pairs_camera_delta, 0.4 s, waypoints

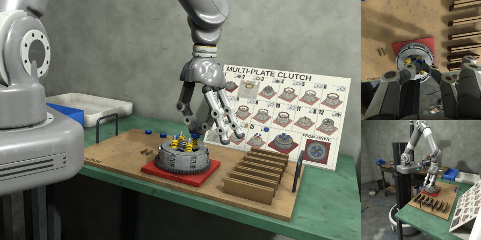R 44 15 847, -8 96 25, 80 21 -56, 0, tips 0 -13 176, 30 107 171, 0 9 178, -30 98 175. Camera 360, 7 -96 -25

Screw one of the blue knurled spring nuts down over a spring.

position x=-2 y=+0 z=+0 rotation rx=-3.5 ry=+50.8 rz=+13.1 grip=+1 thumb thumb_x=+0 thumb_y=+9 thumb_z=-4 index index_x=+0 index_y=+2 index_z=-1 middle middle_x=+0 middle_y=-15 middle_z=-7 ring ring_x=+0 ring_y=+0 ring_z=+0
